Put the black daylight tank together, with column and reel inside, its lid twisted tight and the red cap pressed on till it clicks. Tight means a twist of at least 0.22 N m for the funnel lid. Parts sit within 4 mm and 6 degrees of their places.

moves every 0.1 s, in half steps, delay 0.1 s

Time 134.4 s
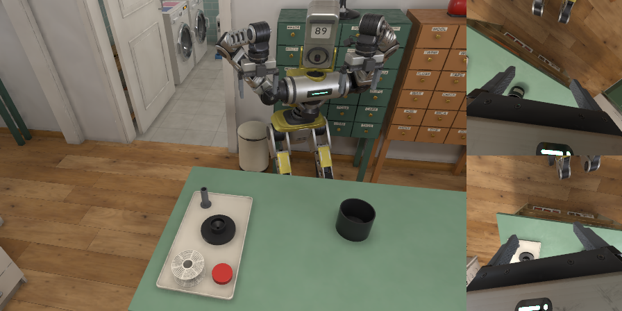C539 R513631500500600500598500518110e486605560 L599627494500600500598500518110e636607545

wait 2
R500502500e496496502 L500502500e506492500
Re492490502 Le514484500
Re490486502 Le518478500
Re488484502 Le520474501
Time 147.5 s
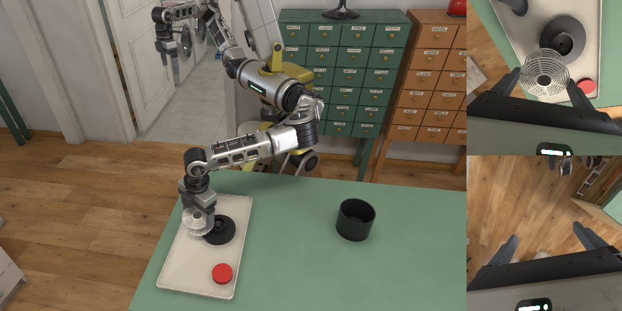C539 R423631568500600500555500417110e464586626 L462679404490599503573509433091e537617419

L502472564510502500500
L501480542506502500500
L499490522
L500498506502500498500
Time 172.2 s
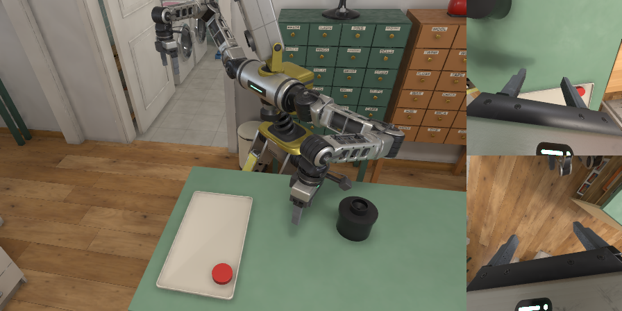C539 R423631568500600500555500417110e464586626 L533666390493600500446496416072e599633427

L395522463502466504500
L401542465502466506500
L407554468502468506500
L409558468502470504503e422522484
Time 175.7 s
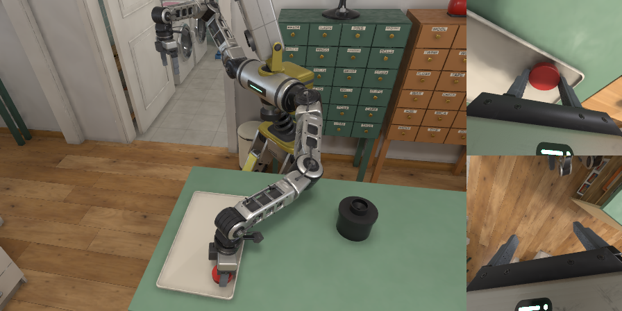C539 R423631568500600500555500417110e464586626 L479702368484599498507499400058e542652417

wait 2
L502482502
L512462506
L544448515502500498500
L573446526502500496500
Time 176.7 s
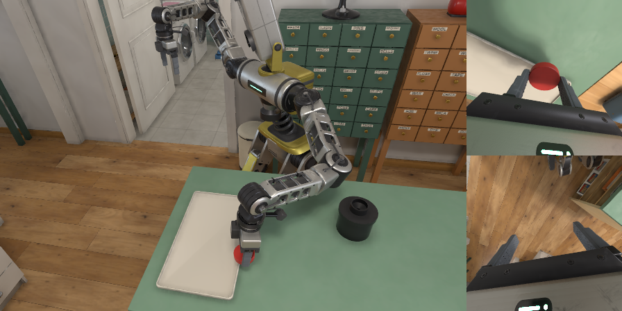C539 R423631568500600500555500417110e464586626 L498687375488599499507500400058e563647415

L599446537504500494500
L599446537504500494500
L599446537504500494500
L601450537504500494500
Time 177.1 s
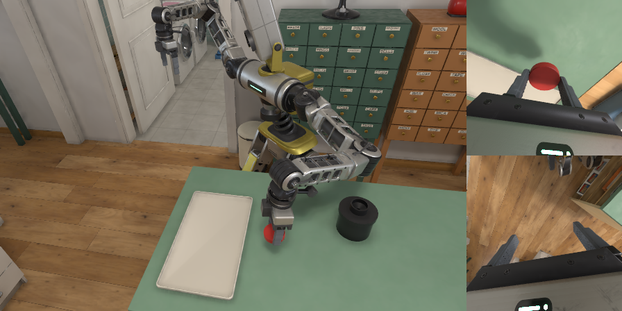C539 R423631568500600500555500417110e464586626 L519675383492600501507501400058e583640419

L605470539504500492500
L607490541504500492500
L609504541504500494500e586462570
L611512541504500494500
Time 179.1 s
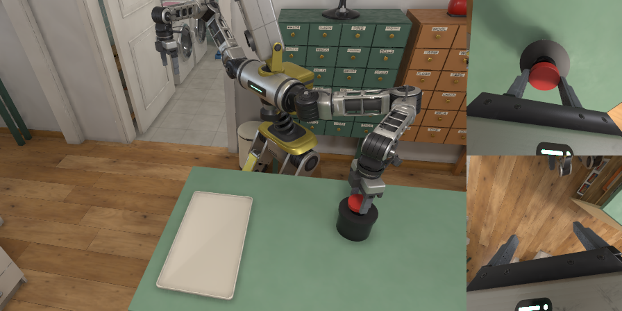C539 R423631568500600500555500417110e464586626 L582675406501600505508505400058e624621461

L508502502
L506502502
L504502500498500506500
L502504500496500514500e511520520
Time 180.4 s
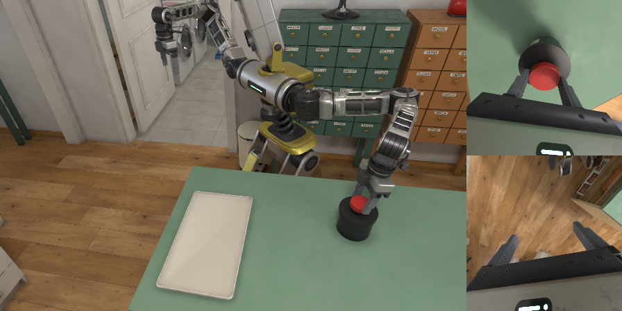C539 R423631568500600500555500417110e464586626 L584677407483599499508500400058e628627471

L500514500
L500514500
L500518500
L500518500
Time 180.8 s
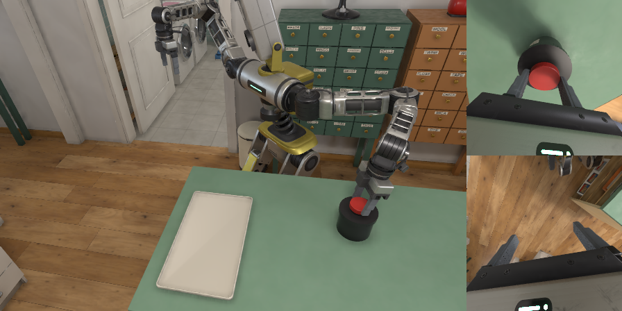C539 R423631568500600500555500417110e464586626 L584679407483599498508500400058e628627471

hold
hold
L500508500
L500500500502500500516
hold
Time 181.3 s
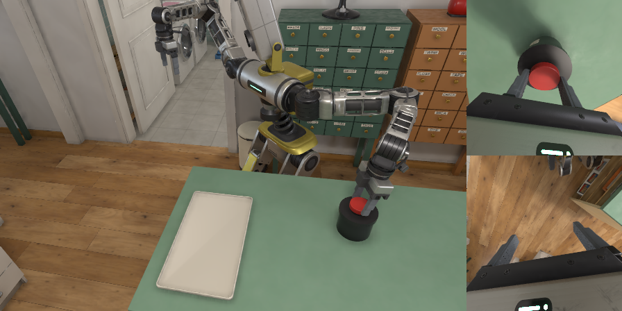C539 R423631568500600500555500417110e464586626 L584679407483599499508500400058e628627471

L500498500
hold
L500496500
L500486500
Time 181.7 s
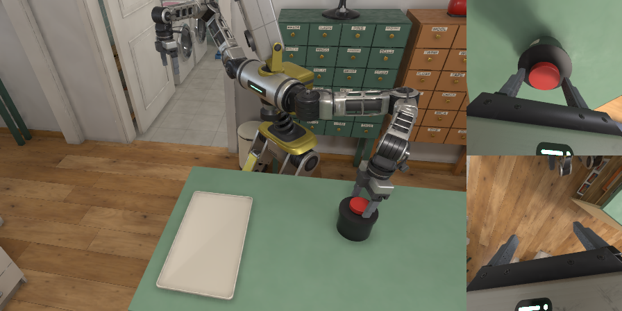C539 R423631568500600500555500417110e464586626 L584678407483598499508500400074e628627471

L500468502500500500504
L502444510
L505428520500500498513
L509432544
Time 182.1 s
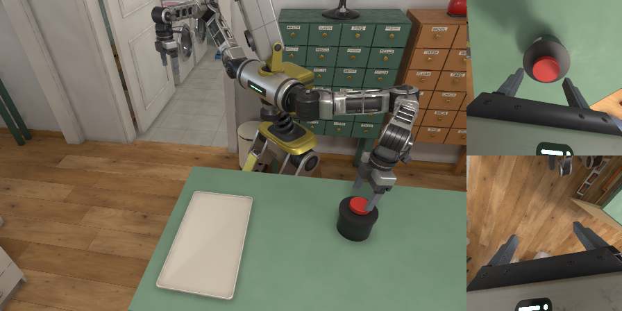C539 R423631568500600500555500417110e464586626 L584669408483599499508500400090e628626471

L512444566500500500513
L514454574e510508562
L514460572500500500506e511540546
L511470556e507552520
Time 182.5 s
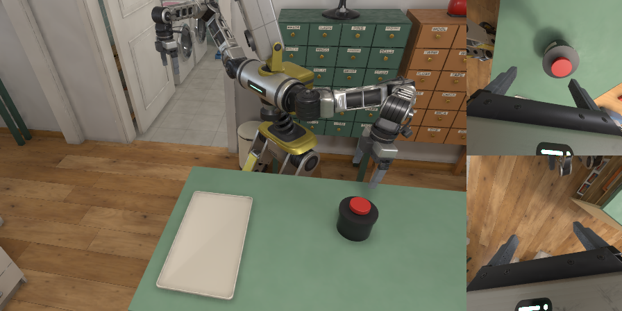C539 R423631568500600500555500417110e464586626 L587657422484599498508500400110e630624481

L507480538e504544504
L503490520
hold
hold
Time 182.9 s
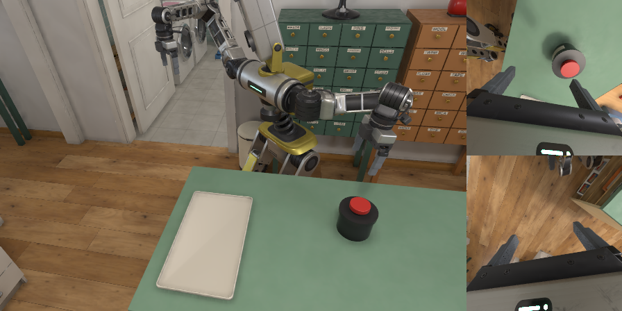C539 R423631568500600500555500417110e464586626 L588653429484599498508499400110e631633485

hold
hold
hold
hold
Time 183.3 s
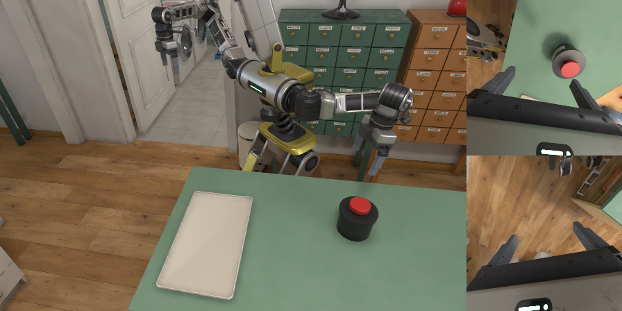C539 R423631568500600500555500417110e464586626 L588654429484599499508500400110e631632485

hold
hold
hold
hold
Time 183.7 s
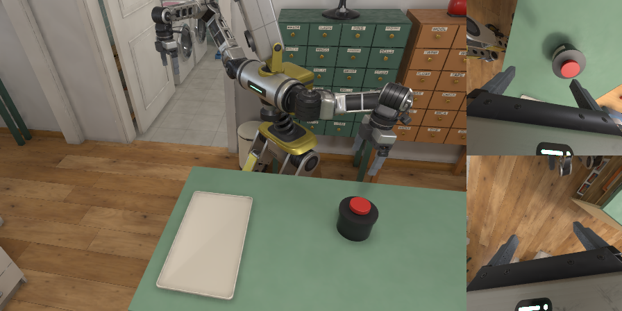C539 R423631568500600500555500417110e464586626 L588654429484599499508500400110e631632485

done
